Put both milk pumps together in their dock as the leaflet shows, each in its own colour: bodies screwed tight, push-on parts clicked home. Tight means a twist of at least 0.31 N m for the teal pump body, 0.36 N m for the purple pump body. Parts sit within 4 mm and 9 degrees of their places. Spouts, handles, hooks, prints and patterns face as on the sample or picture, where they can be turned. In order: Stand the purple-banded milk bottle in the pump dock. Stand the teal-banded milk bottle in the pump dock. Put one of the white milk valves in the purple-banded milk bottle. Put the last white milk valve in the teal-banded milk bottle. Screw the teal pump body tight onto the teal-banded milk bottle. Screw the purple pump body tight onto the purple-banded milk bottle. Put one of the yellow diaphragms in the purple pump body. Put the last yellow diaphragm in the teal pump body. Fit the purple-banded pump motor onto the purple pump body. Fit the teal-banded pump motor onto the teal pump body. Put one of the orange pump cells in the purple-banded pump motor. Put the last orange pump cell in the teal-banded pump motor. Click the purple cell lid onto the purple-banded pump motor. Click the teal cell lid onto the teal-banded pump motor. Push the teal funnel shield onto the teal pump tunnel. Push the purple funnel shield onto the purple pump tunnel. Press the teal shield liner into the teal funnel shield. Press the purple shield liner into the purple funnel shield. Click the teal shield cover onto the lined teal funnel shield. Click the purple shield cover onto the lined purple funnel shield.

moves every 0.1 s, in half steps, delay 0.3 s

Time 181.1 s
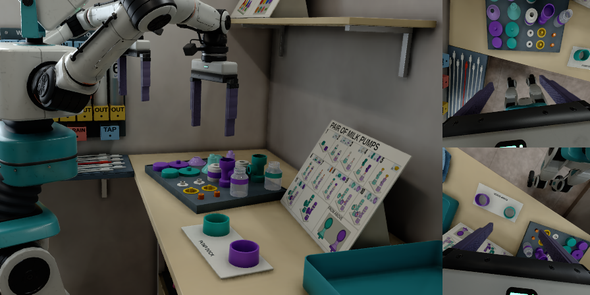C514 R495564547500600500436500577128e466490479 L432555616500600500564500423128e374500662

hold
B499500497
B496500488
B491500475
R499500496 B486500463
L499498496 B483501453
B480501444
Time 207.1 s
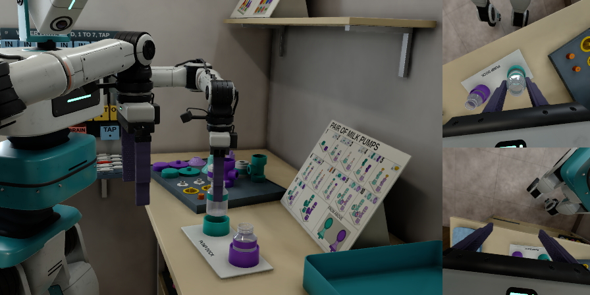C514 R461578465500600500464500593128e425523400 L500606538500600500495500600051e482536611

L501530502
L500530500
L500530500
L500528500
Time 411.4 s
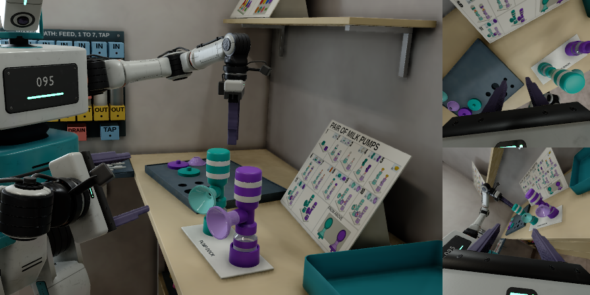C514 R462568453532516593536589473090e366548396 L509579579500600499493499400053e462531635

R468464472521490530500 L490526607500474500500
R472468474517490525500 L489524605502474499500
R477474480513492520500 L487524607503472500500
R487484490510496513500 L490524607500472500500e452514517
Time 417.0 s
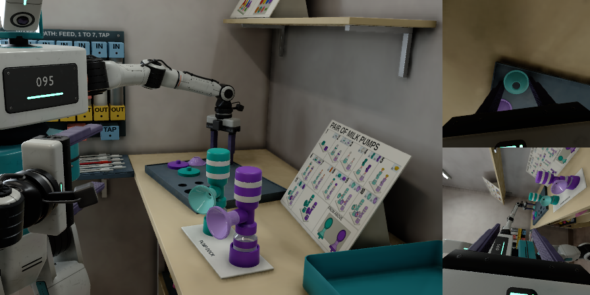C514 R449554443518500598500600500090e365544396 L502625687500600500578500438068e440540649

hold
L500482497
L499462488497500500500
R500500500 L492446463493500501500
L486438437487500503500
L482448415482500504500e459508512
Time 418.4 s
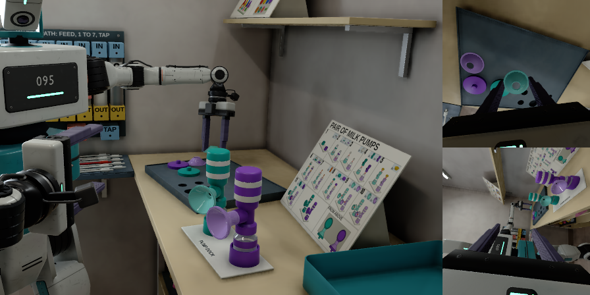C514 R449554443517500598500600500090e366544396 L494606647496597476578488439068e423543654

L477474386477500506500e494512499
L477474386475502504500e494510499
L476474389475502504500e494510499
L478472388477500503500e499508498
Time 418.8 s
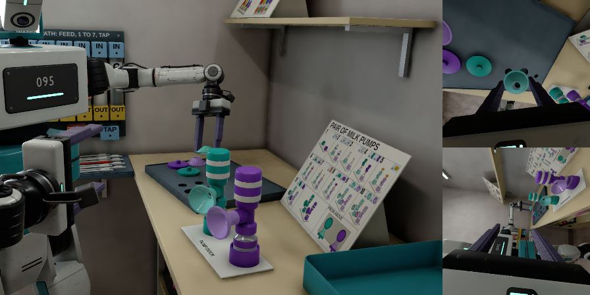C514 R449554443517500598500600500090e366544396 L489600623494592461579481442068e418545654

L478472388478500504500e500504500
L476472389477500506500e504506499
L476472389475500504500e510506497
L478472388477500503500e513504497
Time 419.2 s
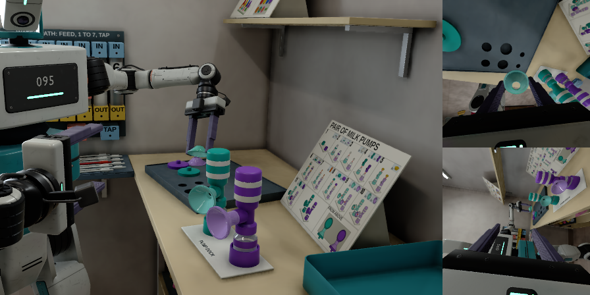C514 R449554443517500598500600500090e366544396 L483594599491584447579474445068e417547654

L478472388477500503500e516502498
L478470388477500503500e520500497
L478470390478500504500e528498496
L478470390477500506500e533496494
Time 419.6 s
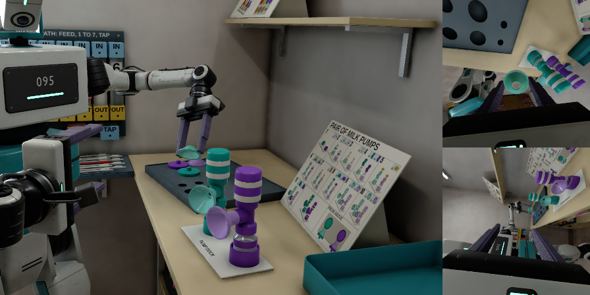C514 R449554443517500598500600500090e366544396 L478588575489575435580467449068e419548654

L478470390475500504500e536490494
L478470390477500503500e544488491
L478470390478500504500
L480468391477500503500
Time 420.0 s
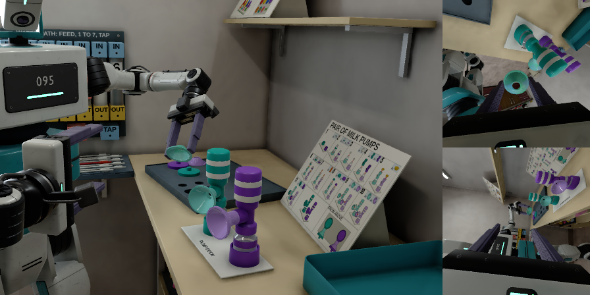C514 R449554443518500598500600500090e366544396 L473582551486563423581462455068e425547653

L479470392477500503500
L479470392478500504500
L479470392478500504500
L480472394478498504500
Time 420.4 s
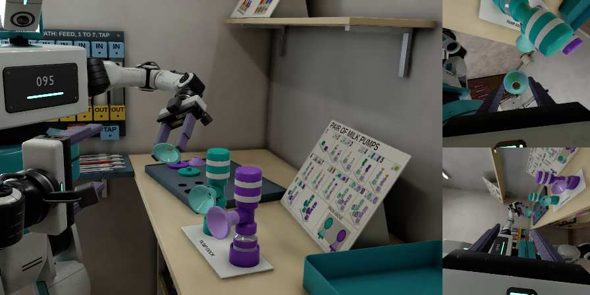C514 R449554443517500598500600500090e366544396 L468575528484550415581457460068e437543650

L480472394478498504500
L480472394480498503500e588488424
L480472394480498503500e582514420
L480470394477500503500
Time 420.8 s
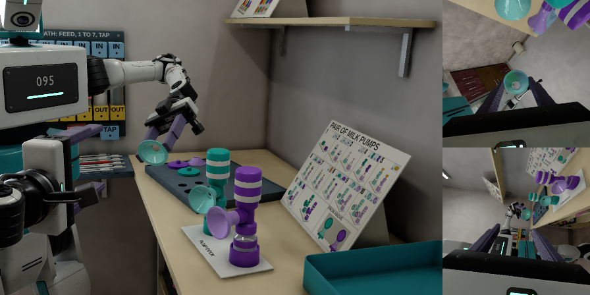C514 R449554443517500598500600500090e366544396 L462569504483535408582454467068e455534641

L480468394477500503500
L480468394478498504500
L480470394478498504500
L481474398480500503500
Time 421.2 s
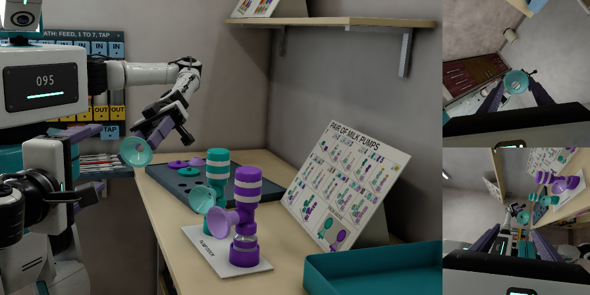C514 R449554443518500598500600500090e366544396 L457562481482520404583451474068e473535623

L484476406482500504500
L488484426487498503500
L492492451493498501500
L497498474497498500500
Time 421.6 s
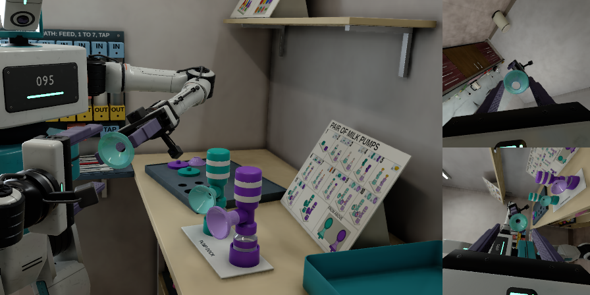C514 R449554443518500598500600500090e366544396 L452555459481505402585450481068e484540600

L501500492
hold
hold
hold
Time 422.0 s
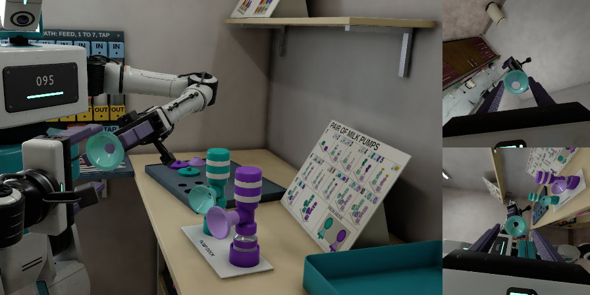C514 R449554443517500598500600500090e366544396 L451554450482500402585450484068e486543587

R500498510
R502496522497502500500
R504496525
R504498525
R503500523
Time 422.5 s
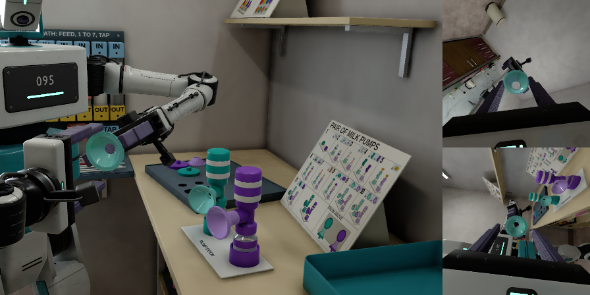C514 R450554445518500598500600500090e365544396 L451554450482500402585450484068e486543587

R502500519
R503500510
hold
hold
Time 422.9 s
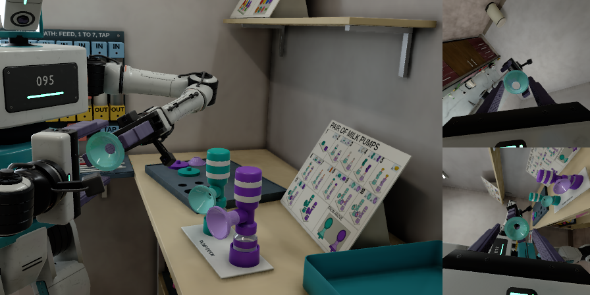C514 R450553450518501598500600499090e364544395 L451554450482500402585450484068e486543587

R500500500498500501470
hold
R500500500500500500500
hold
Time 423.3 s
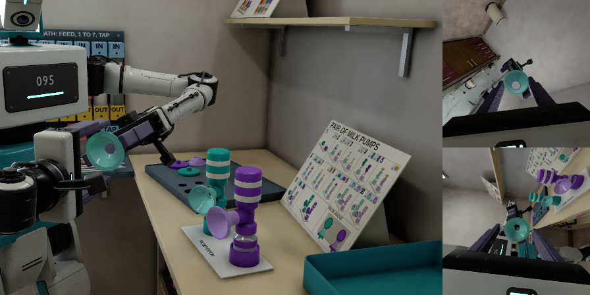C514 R451553450518501598500600499090e364544395 L451554450482500402585450484068e486543587

hold
hold
hold
R500498500500500500492
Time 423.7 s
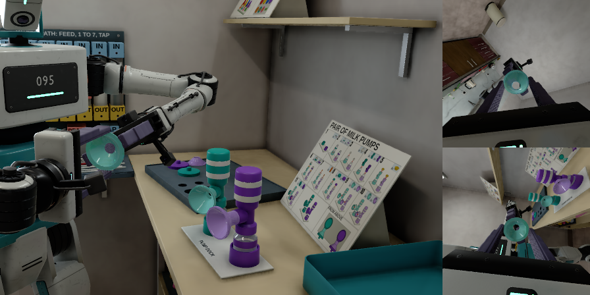C514 R451554450518502598500600498068e364544395 L451553450482500402585450484068e486543587

hold
hold
L500502500500500500515
hold
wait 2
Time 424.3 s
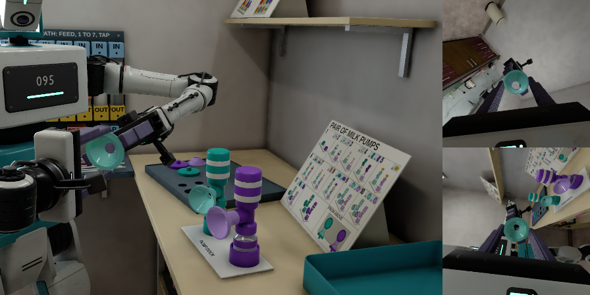C514 R451554451518502598500600498068e364543395 L451553450482499402585450485068e486543587

R500504503 L502498503
R505512513500502500500 L505500519
R514524527500506500500 L506500541
R526536546500508500500 L513502566505504496500
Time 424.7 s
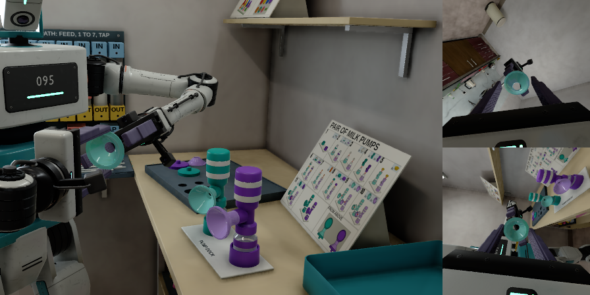C514 R451553451518502598500600498068e364543395 L451554450482500402585450484083e486544587

R531548559500510500500 L520502581508508491495
R536556568500512500500 L524508580513514485500
R539558569500514500500 L527512570520518480500
R540558570500514500500e523526510 L527512557521518478500
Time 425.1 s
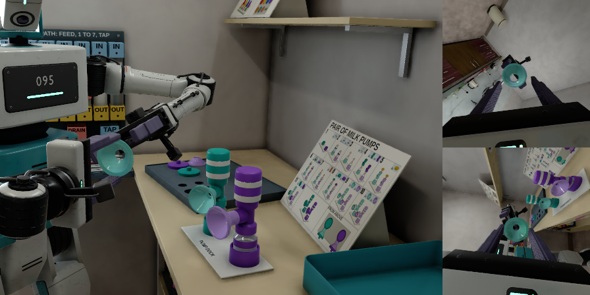C514 R455559458523501597500600499068e365546396 L453554461480502402584449482083e484545597

R538558572500514500500 L525510549521518478500
R537558570500514500500 L526510546520520477500
R537558570500512500500 L526512546520520477500
R539558569500512500500 L526512546523518477500e501470502
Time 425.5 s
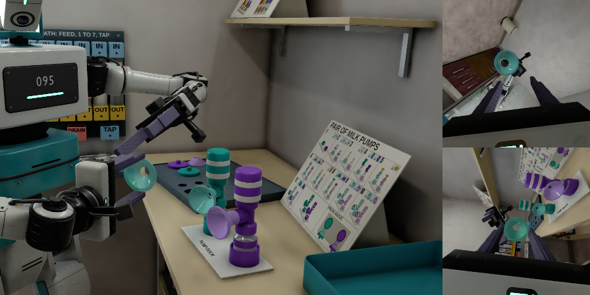C514 R463572474532501595500600499068e369552398 L459556475470520407572441464078e478546613

R540560570500514500500 L526512546523518477500e503468498
R537560570500514500500 L526512546521518478500e503474495
R537558570500514500500 L526512546521520478500
R537552567500512500500 L529512546521520476500
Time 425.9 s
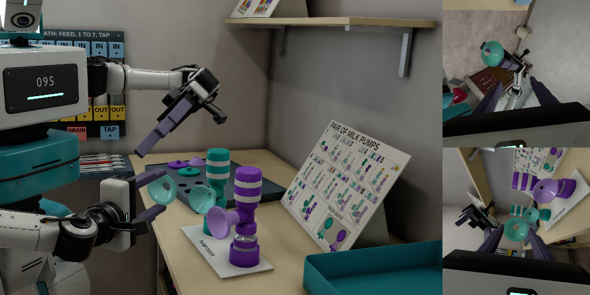C514 R472585490540500592500600500068e376562402 L465559486462540416554437445078e477541616

R535544561500510500500 L529510546521518476500
R527530547 L528510549523518477500
R517516532498504501500 L530512548523518477500
R510506515 L529512546521518478500
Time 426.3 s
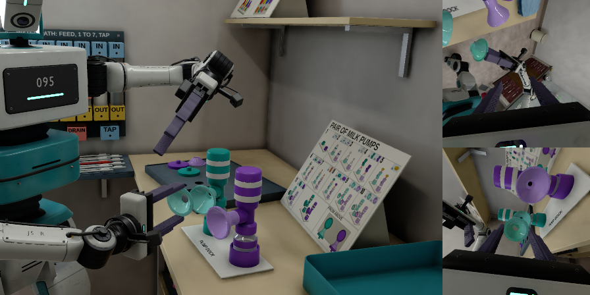C514 R480597505548499588501600500068e383574411 L471561496460559430534439429078e478536614

L530510548521518478500
L531508549523518477500
L530510548523520477500e505474486
L533510548521520476500
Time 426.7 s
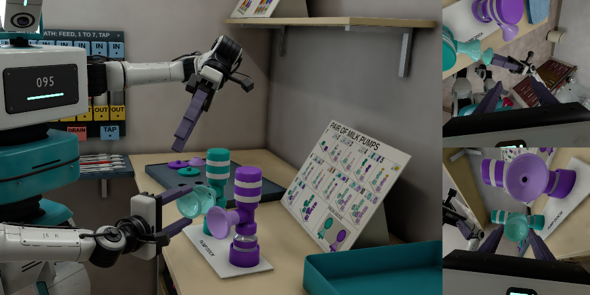C514 R484601511550500586500600500068e387578417 L478564507463576447513447416078e479532612

L533508548521518476500
L533508548521518478500
L533508548521518478500
L534506550523518477500
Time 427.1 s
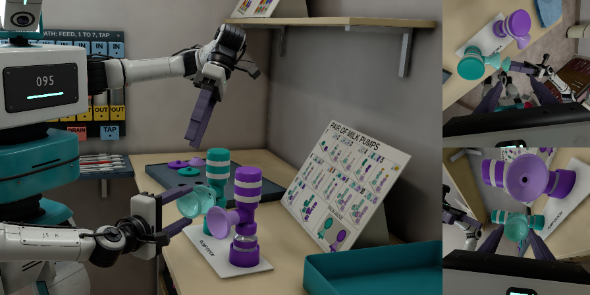C514 R484600511550500586500600500068e387578417 L485565518471589465492461408078e480527609

L534506550523518477500
L534508547521518476500
L533510545520518477500
L527516537516514482500e497494505
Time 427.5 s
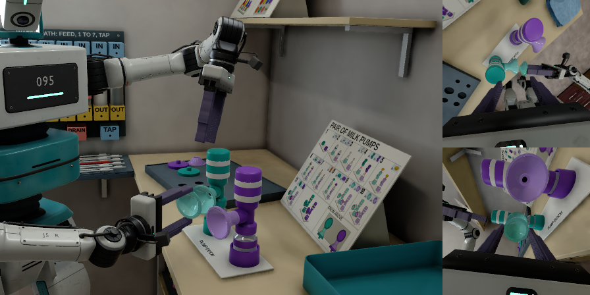C514 R484600511550500586500600500068e387578417 L492567528484597483474480406078e480524607

L519520528513510487500e497496505
L511514514508506494500
hold
hold
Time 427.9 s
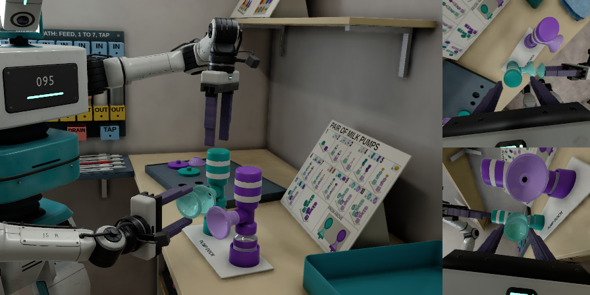C514 R484600511550500586500600500068e387578417 L499570537498600498461497408078e480523608

hold
L500514500
L500530500
L500546500
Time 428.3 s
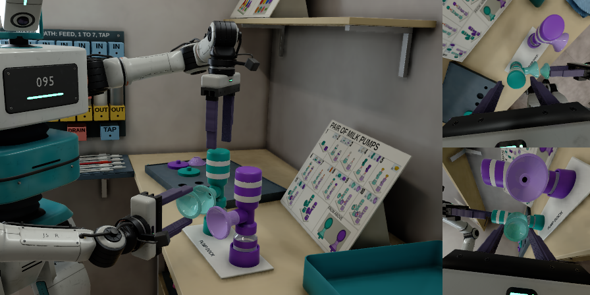C514 R484600511550500586500600500068e387578417 L500571538499600500459500409078e480523608

L500556500
L500560500
L500556500
L500544500
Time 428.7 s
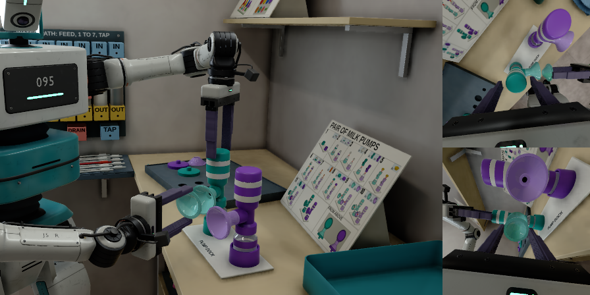C514 R484600511550500586500600500068e387578417 L500579538499600500459500409078e480525609

L500530500
L500516500
hold
hold
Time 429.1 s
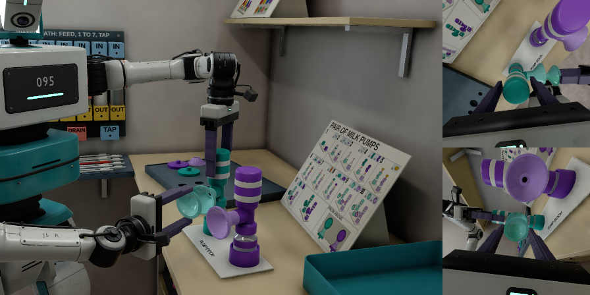C514 R484600511550500586500600500068e387578417 L500590538499600500459500409078e480530610

L500500500499500498469
hold
L500500500500500500500
hold
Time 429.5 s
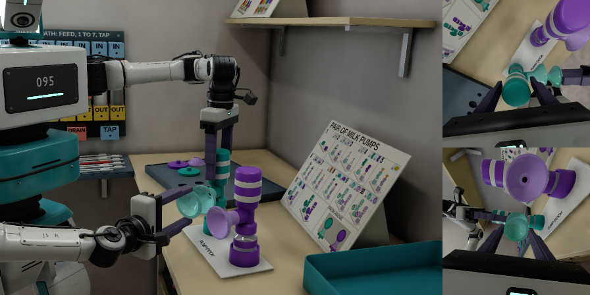C514 R484600511550500586500600500068e387578417 L500591538499600500459500409078e480531610

hold
hold
L500500500500502500500
L500500500500512500500
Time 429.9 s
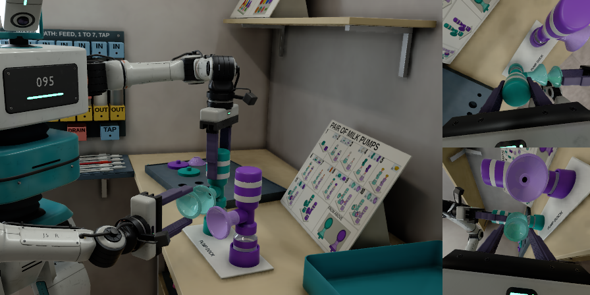C514 R484600511550500586500600500068e387578417 L500591538500600500459500409060e480531610

L500500500500520500500
L500506500500516500500e500494497
L500512500
L500518500
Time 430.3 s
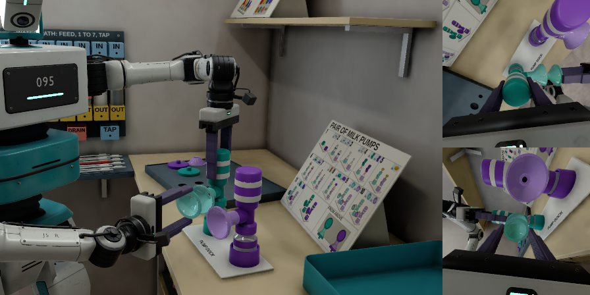C514 R484600511550500586500600500068e387578417 L500591538500600500453500411060e480531610

R501500502 L501522502
hold
hold
hold
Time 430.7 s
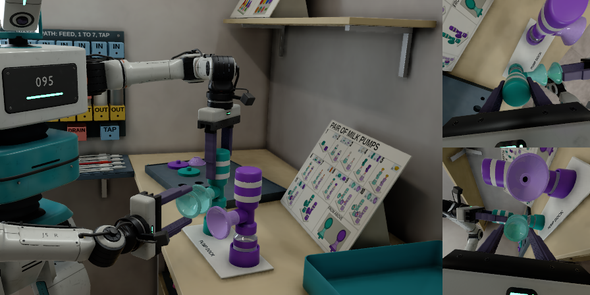C514 R483600511550500586500600500068e387578417 L500591538500600500449500414060e480530610

R510502510
R516502520
R518502526
R518502526
R518502526 L498524501
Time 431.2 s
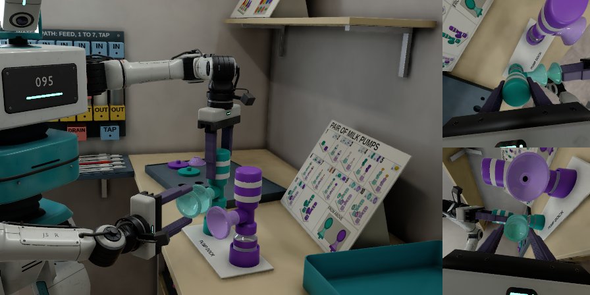C514 R484600512550500586500600500068e388578417 L500591538500600500449500414060e480530610

R518502526 L499524498498500501500
R517502525 L494524492494500505500
R516500523 L489524483489500509500
R513500523 L487524480
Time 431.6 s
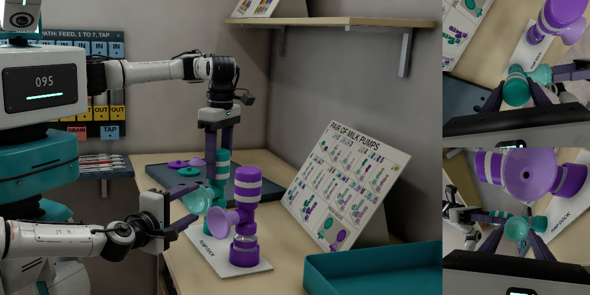C514 R487600518550500586500600500068e392580422 L500591538500600500449500414060e480530610

R510500520 L487524480
R504500512 L491524489494502505500
R500500503 L496524498498502501500
R500500503 L498524501500502500500
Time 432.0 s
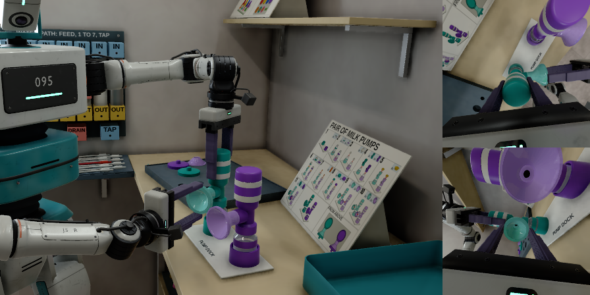C514 R489601519550500586500600500068e394580423 L500591538500600500450500413060e480530610

hold
hold
L498512501
R501500502498498501514 L498502501501500502518
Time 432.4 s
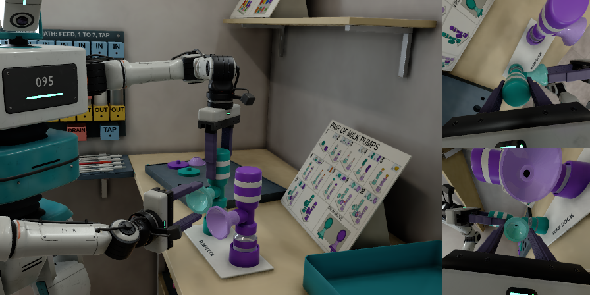C514 R489601519551500586500600500068e393580423 L500591538500600500449500414060e480530610

L498500501
R500500500500500500500
hold
hold
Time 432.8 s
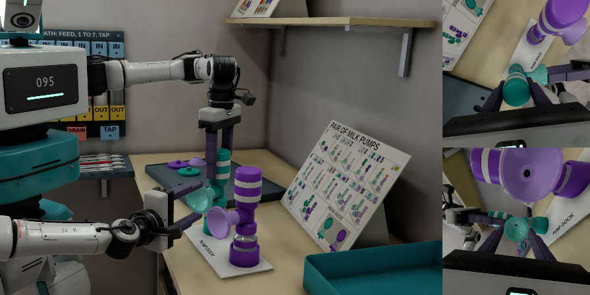C514 R489601519551500586500600500068e393580423 L500591538500600500450500414060e480530610

L500500500
R498502497 L500496500
R489500483e493488485 L500480500
R480498465500498500508e483482472 L502458499
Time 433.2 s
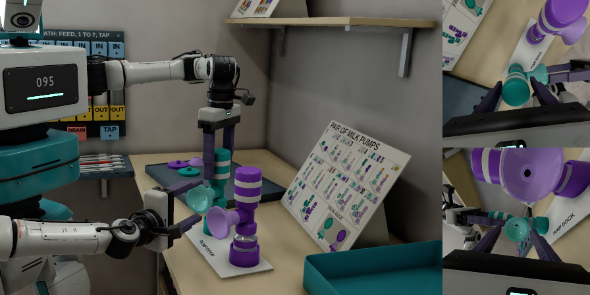C514 R489600520551500586500600500082e393580423 L500591538499600500449500414078e480530610

R470488442e468478459 L502432499
R462478428500494500500e458470449 L499412506500498500475
R458462421500492500500e461456447 L495416529500492500500
R458452421500490500500e462448448 L490436556500484500500
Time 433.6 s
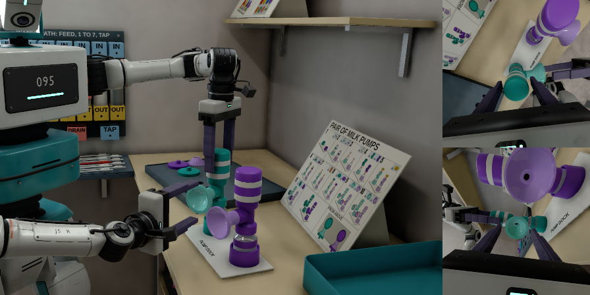C514 R486600514550500587500600500082e391578420 L500584538499600500449500414078e480528610

R460448422500488500500 L487478581500476500500
R462446423500486500500 L484514596500472500500
R462444423501486502500 L485532601501470502500
R461444421501486502500 L485534601501470502500
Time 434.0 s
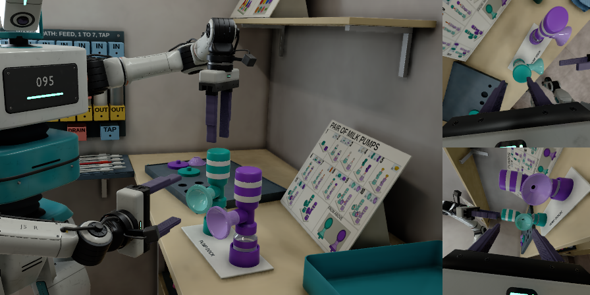C514 R477591497545501589500600499090e382569408 L499568547500600500457500410053e477523613

R461446421502486499500 L482534600501470502500
R462446423502488499500 L482534600500470500500
R462446423500488500500 L485534601502470499500
R461444421500486500500 L485532601503470500500
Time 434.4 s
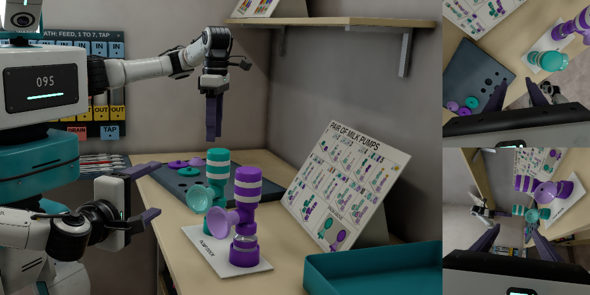C514 R468579479536501593499600499090e374558401 L495575569500600499479499402053e465529631

R463446420502486499500e485468491 L485532601501472502500
R464446422502488499500e487468493 L485532601501472502500e418526539
R463448427500488500500 L482532600501470502500
R467452435500488500500 L484532599502470499500
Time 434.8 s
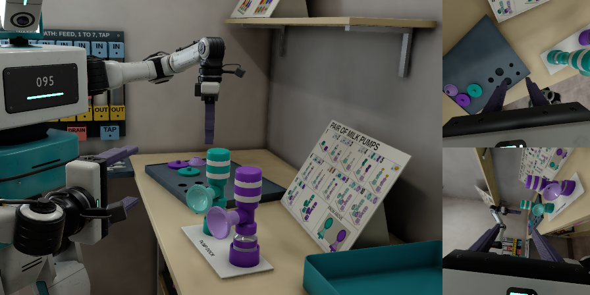C514 R459567462528501596499600499090e368551397 L492582592500600499502499400053e447535645

R475464449500492500500 L485534601502470499500
R486476465500494500500 L485534601500470500500
R492488483 L483532602501470502500e436496509
L485532601503470500500
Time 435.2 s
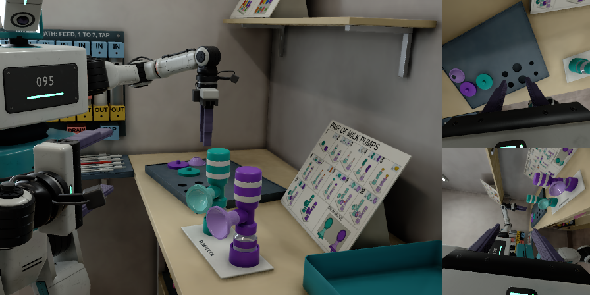C514 R451556446520501598500600499090e365545396 L488589614500600499524499403053e429540653

L485532601502470499500
L485532601502470499500
L484532599502472499500
L484532599500472500500e479510499
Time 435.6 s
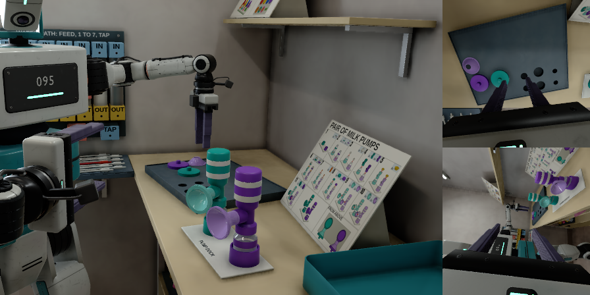C514 R450554443518501598500600499090e365544395 L485597636500600499546500411053e414540655

L485532601501470502500
L484534599503470500500
L484534594502472499500
L487534584502474499500
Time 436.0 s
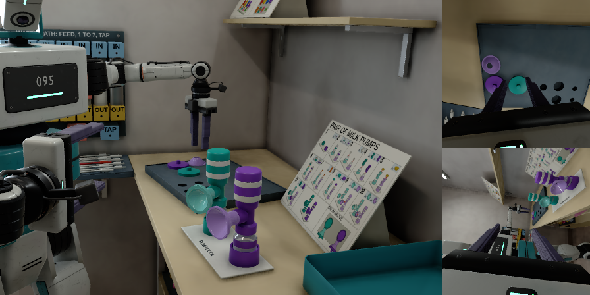C514 R450554443518501598500600499090e366544396 L482604659500600499565499424053e407541655

L493534559503482500500
L499530531503492500500
L500518513
hold
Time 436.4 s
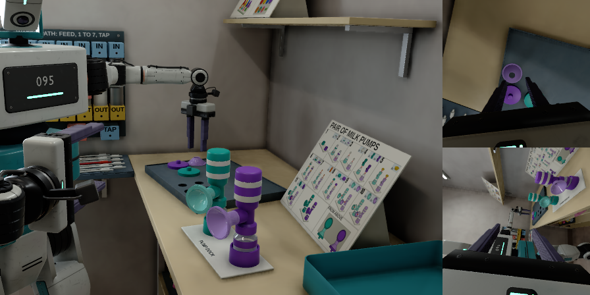C514 R450554443518501598500600499090e366544396 L478612678500600499579500439053e407542655

hold
hold
L502518499500498500500
L503534498e500518497
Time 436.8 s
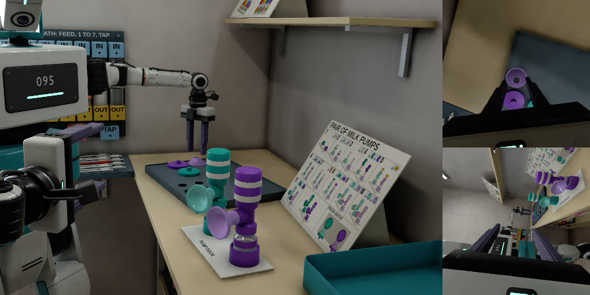C514 R450554443518501598500600499090e366544396 L478615681500600500580500440053e408542655

L506536495e503516498
L513528490
L520514484
L526504482
